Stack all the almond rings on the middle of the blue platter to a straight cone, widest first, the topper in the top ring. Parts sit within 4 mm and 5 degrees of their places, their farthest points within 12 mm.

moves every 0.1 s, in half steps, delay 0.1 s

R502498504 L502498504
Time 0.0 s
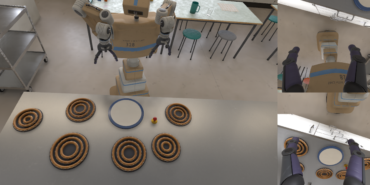C551 R462689472500600500596500528126t500426646i500574647e425620514 L555677483500600500404500472126t500575646i500426647e565623546

R502498502
R506504498
R516516492498498502500
R526528486496496502500
R538540483496496500500
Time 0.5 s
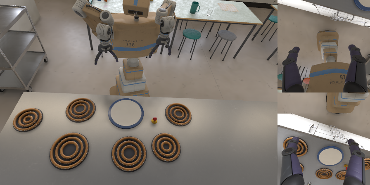C551 R464692470499600500596501529126t500426646i500574647e427621511 L555677483500600500404500472126t500575646i500426647e565623546

R550552481494496498500e515530450
R564566481494494494500e517540440
R580574483494494488500e519550436
R598582490494498482500e521558434
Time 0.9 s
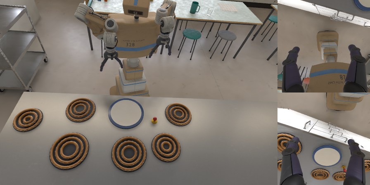C551 R476704466501600496595500532126t500426646i500574647e431629500 L555677483500600500404500472126t500575646i500426647e565623546

R612584502494502474500e519568432
R626584516499504466500e517580432
R640580530505510456500e517594434
R647566544511518448500e515604440
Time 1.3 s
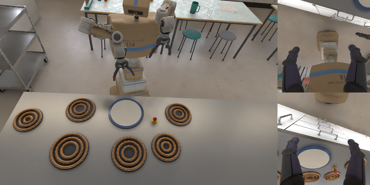C551 R501723466521598495593482531126t500426646i500574647e436645486 L555677483500600500404500472126t500575646i500426647e565622546

R645546552517526444500e513608450
R643528558525536440500e509622456
R631506556531544438500e506624468
R617486546539550437500e500624478
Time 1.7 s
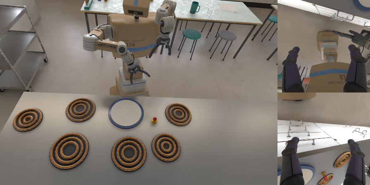C551 R532732477556583500583444505126t500426646i500574647e439668477 L555677483500600500404500472126t500575646i500426647e565622546

R599472534547554439500e494628490
R578462515553558441500e494626502
R556460497555562445500e490618512
R534464479557564451500e490612520
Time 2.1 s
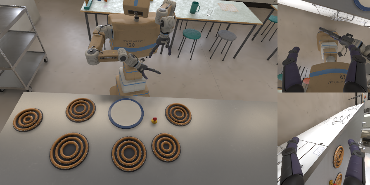C551 R552726482584554494546424455126t500426646i500574647e439692476 L555677483500600500404500472126t500575646i500426647e565622546

R515470466557562455500e486602526
R499480460555558461500e490596532
R485488456551552467500e487582534
R479496460542546473500e488566532
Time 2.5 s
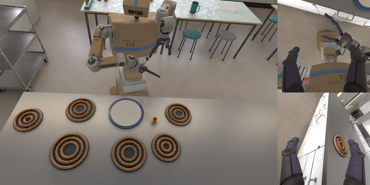C551 R555720474590534473496444417126t500426646i500574647e437711482 L555677483500600500404500472126t500575646i500426647e565622546

R475502464536540477500e490554530
R476504472528532482500e490542524
R482504480520524488500e496530518
R490502490512516494500
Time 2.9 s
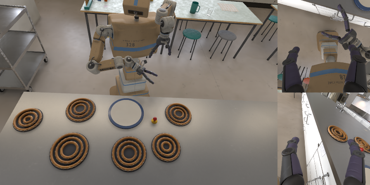C551 R549721466586529458467469411126t500426646i500574647e435720487 L555677483500600500404500472126t500575646i500426647e565623546

R496500498
R500498502
hold
hold
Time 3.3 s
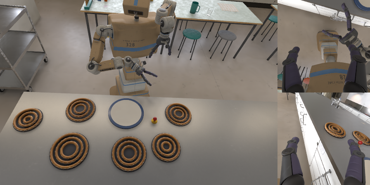C551 R548722465584530455462473412126t500426646i500574647e435721488 L555677483500600500404500472126t500575646i500426647e565623546

hold
R502496502500500498500
R502494504
R502494506500500500500
hold
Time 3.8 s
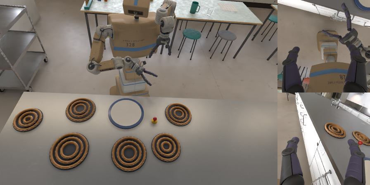C551 R548721465584529455462473412126t500426646i500574647e435721488 L555677483500600500404500472126t500575646i500426647e565623546

hold
hold
Re508518512
Re520546530
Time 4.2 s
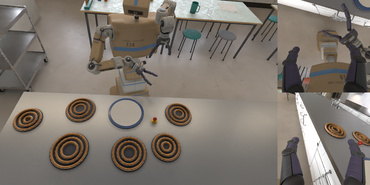C551 R549721465584529455462473412126t500426646i500574647e436722489 L555677483500600500404500472126t500575646i500426647e565622546

Re531564546
Re539566555
Re547560559
Re553554561
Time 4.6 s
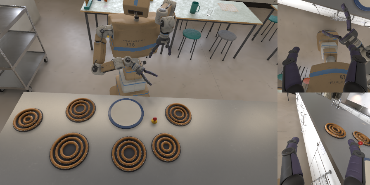C551 R549721465584529455462473411126t500426646i500574647e443735499 L555677483500600500404500472126t500575646i500426647e565622546

Re561548563
Re567540567
Re573530567
Re557518549
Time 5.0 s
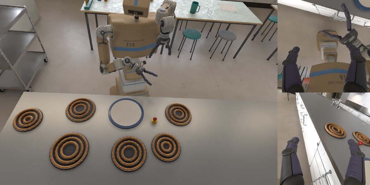C551 R549721465584529455462473411126t500426646i500574647e457744513 L555677483500600500404500472126t500575646i500426647e565622546

hold
hold
hold
hold
R482498488502510502500t500504500i500495500
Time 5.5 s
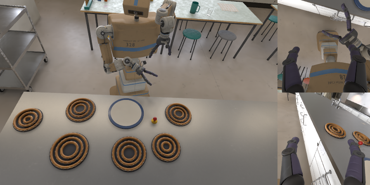C551 R549721465584529455462473412126t500426646i500574647e460745516 L555677483500600500404500472126t500575646i500426647e565623546

R464498469502520502500t500512500i500488500
R447498455504528502500t500512500
R435496447504534502500t500510500i500489500
R427494443506536504500t500507500i500489500
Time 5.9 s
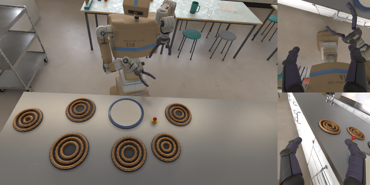C551 R540721457576531443449475418109t500437646i500562647e457746517 L555677483500600500404500472126t500575646i500426647e565623546

R423496443506536504500t500505500i500489500
R417496441506538502500t500505500i500489500
R415496441506538502500t500506500i500489500
R413494441506536502500t500507500i500489500
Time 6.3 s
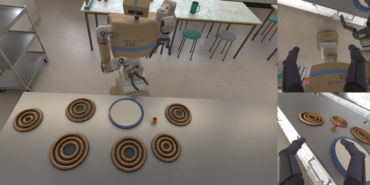C551 R523722444558536427430477433089t500444646i500550647e450746514 L555677483500600500404500472126t500575646i500426647e565623546

R411494443506536502500t500508500i500489500
R409494443506536502500t500508500i500489500
R409494445506534500500t500508500i500488500
R407496447506532500500t500508500i500488500
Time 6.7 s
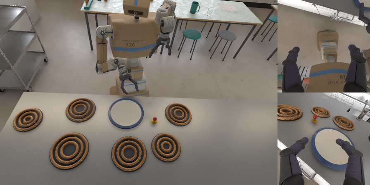C551 R504722431538540417415479452067t500453646i500538647e441742508 L555677483500600500404500472126t500575646i500426647e565623546

R407494449506530500500t500508500i500488500
R407494451506528500500t500511500i500488500
R407496455508528500500t500512500i500494500
R405496455506528500500t500512500i500495500
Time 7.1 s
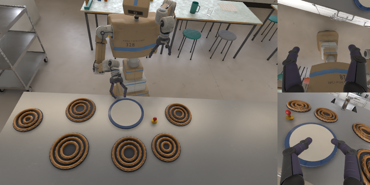C551 R483722419520545413407482470043t500464647i500524647e439741506 L555677483500600500404500472126t500575646i500426647e565623546

R407494459506526498500t500512499
R403494461506526498500t500508498i500486496
R405496465506524498500t500505500i500499500
R401496466506522498500t500508498i500488496
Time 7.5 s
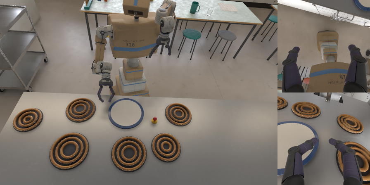C551 R462722410504549413402484487022t500478645i500516646e436738504 L555677483500600500404500472126t500575646i500426647e565623546

R398496468506522498500t500501501i500506501
R400496472506522498500i500505501
R396496474506522498500
R396496478506520498500e470476482
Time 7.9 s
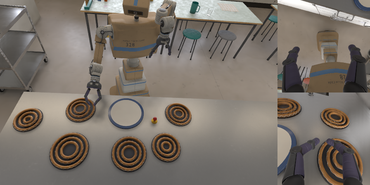C551 R440722403491553416401487501022t500480646i500518646e433735500 L555677483500600500404500472126t500575646i500426647e565623546

R394496482504520498500e466474483
R396496486504518496500e468476486
R394496490506518496500
R394496496506518496500
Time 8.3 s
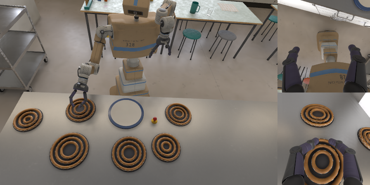C551 R417722398482557420402489514024t500479646i500520647e427730497 L555677483500600500404500472126t500575646i500426647e565622546

R394496500504518496500
R394496506504518496500
R394498512504518496500
R396498518504518496500
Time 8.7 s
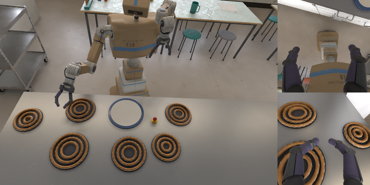C551 R394723398474561425404492526025t500479646i500520647e420725495 L555677483500600500404500472126t500575646i500426647e565622546

R396496522504518496500
R398496528504518496500
R399498534504518496500
R399498540504520496500e452472509
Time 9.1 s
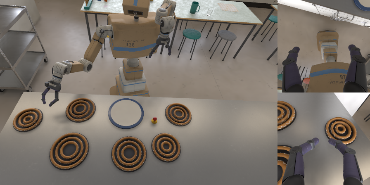C551 R371723403467564431408494538025t500479646i500520647e413721496 L555677483500600500404500472126t500575646i500426647e565622546

R401498544504520494500
R403498553504520494500
R409498557504520494500
R411498563504520494500
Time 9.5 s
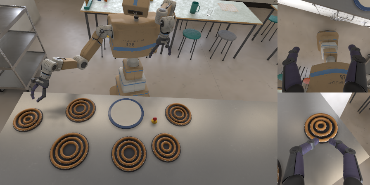C551 R350724412461568438414497551025t500479646i500520647e404716499 L555677483500600500404500472126t500575646i500426647e566622546

R417500567504520494500
R421500571504522496500
R423500575504522496500
R427500579502522494500
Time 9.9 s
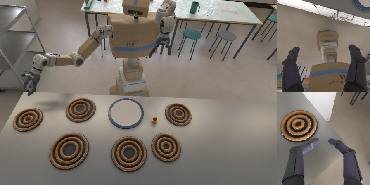C551 R332725426455572446422499563025t500479646i500520647e397714503 L555677483500600500404500472126t500575646i500426647e566622546

R431500583502524494500
R435500585502526494500
R439502587502526494500
R443502589502526494500
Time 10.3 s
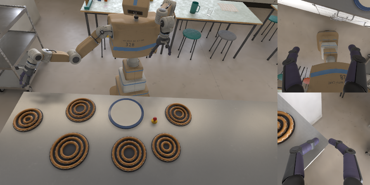C551 R316726444450574455434502575025t500479646i500520647e392713509 L555677483500600500404500472126t500575646i500426647e566622546

R445502593502528494500
R449504595502528492500
R453504597502530494500
R459506597502532494500e475496542
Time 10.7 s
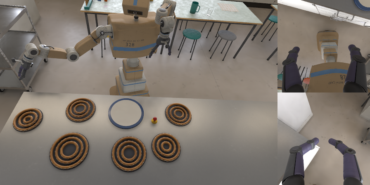C551 R304728463447578466450504587025t500479646i500520647e387712516 L555677483500600500404500472126t500575646i500426647e566622546

R460506599502532494500
R462510601500534492500
R466512599500534494500
R477516582500530496500
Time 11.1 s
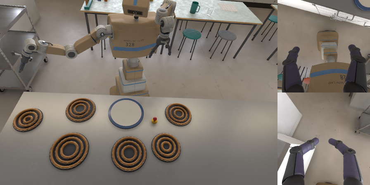C551 R295730484445580479472506596025t500479646i500520647e383712525 L555677483500600500404500472126t500575646i500426647e566622546

R485518564500524496500
R493512534500514498500
hold
hold
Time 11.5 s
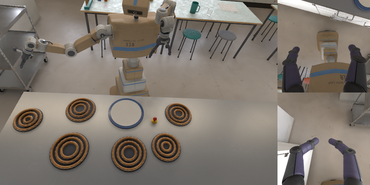C551 R292734495444582486486507599025t500479646i500520647e382713528 L555677483500600500404500472126t500575646i500426647e566622546

R504496502
hold
hold
hold
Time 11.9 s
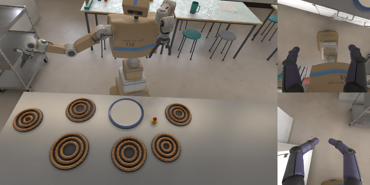C551 R292734495444582486486507599025t500479646i500520647e382713528 L555677483500600500404500472126t500575646i500426647e566622546

B500499506
B499497515
B498495526
B497493537
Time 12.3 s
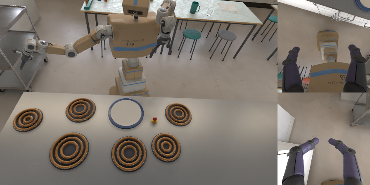C551 R294734486444582484482507598025t500479646i500520647e383713523 L558677485500600500405500468126t500575646i500426647e566622548

B496491548
B495489556
B495488563
B495487570
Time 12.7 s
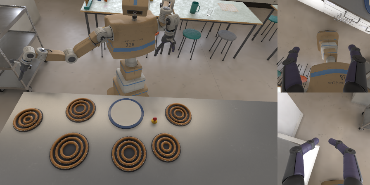C551 R306734454448582476467507594025t500479646i500520647e388713504 L567677494500600500411500454126t500575646i500426647e564622558

B495486576
B494485579
B494485580
B494484581
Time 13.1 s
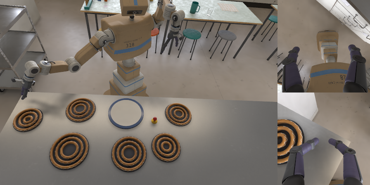C551 R333734410455582464446507584025t500479646i500520647e401713478 L577677510500600500425500434126t500575646i500426647e560622571

R500496504 B494484579
B494485577
B495487572
B495488567
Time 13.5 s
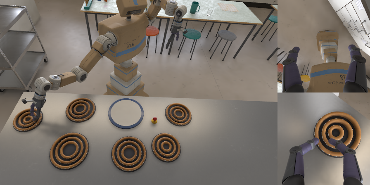C551 R367734375464582455429507570025t500479646i500520647e419713456 L583677526500600500441500419126t500575646i500426647e553622583

B496488561
B496490551
B497492543
B497494531
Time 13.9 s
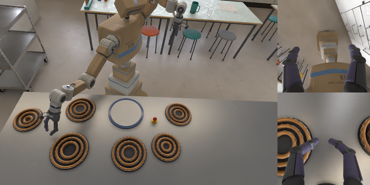C551 R396734355471582450419507558025t500479646i500520647e434713444 L585677539500600500455500411126t500575646i500426647e546622590

B498496521
B499498510
hold
hold
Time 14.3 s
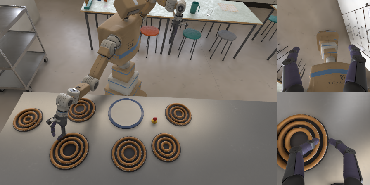C551 R404734351473582449416507554025t500479646i500520647e438713441 L585677542500600500458500409126t500575646i500426647e544622592

R490514506
R480532510
R484538508
R494534504
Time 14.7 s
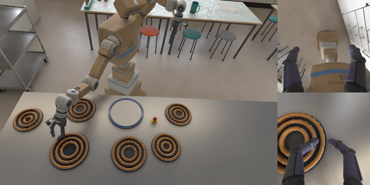C551 R401740352474582449416507554025t500479646i500520647e437715442 L585677542500600500458500409126t500575646i500426647e544622591

R502524502
R504516502
R502510502
R500508502
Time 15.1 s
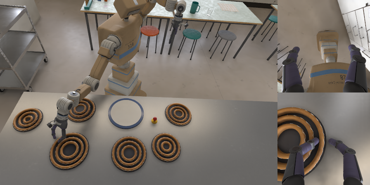C551 R401744352473582449416507554025t500479646i500520647e438717443 L585677542500600500458500409126t500575646i500426647e544622591

hold
hold
Rt500505500i500495500
hold
Rt500505500i500495500
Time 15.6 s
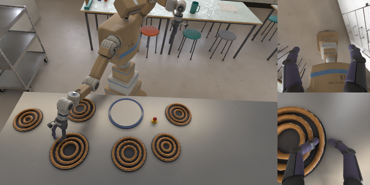C551 R401744351473581448416507554022t500480646i500519647e438717443 L585677542500600500458500409126t500575646i500426647e544622591

Rt500506500i500495500
Rt500506500i500495500
Rt500507499i500495500
Rt500507499i500495500
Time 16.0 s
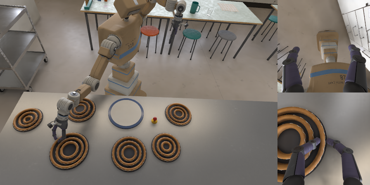C551 R401744351473581448416507554012t500484647i500513647e438717443 L585677542500600500458500409126t500575646i500426647e544622591

Rt500507497i500492497
Rt500519491i500475486
Rt500529483i500461473
Rt500532480i500458468
Ri500459470
hold
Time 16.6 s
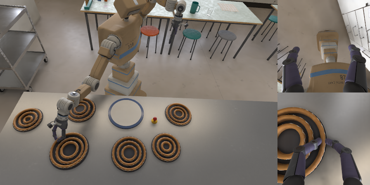C551 R401744351473581448416507554005t500488645i500510645e438717443 L585677542500600500458500409126t500575646i500426647e544622591

Rt500530482
hold
hold
R498494504498500494500
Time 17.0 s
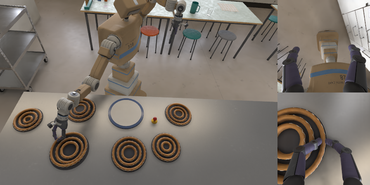C551 R401744351473581448416507554005t500488645i500510645e438717443 L585677542500600500458500409126t500575646i500426647e544623591

R498486504494500490500
R498480504490500486500t500529483i500461472
R498476506490500486500t500523488i500467480
R498474506490500484500t500520490i500472484
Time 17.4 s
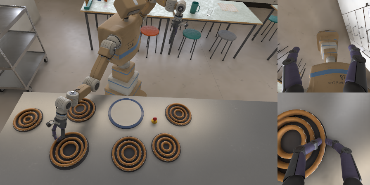C551 R401742351480581445417516554005t500488645i500510645e439718443 L585677542500600501458500409126t500575646i500426647e544622591

R498476504490500484500t500523488i500468481
R498476504490500484500t500527485i500465477
R500474504490498486500t500530482i500461473
R520462500492490490500t500531481i500460471
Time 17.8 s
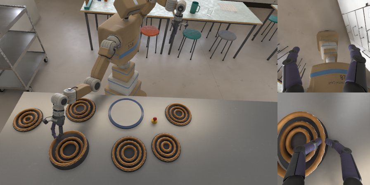C551 R401738352489579439420529552005t500488646i500510645e441716441 L585677542500600500458500409126t500575646i500426647e544622591

R546448495496480496500
R572448491500472500500i500460472
R590462489500468500500
R600476488500468498500
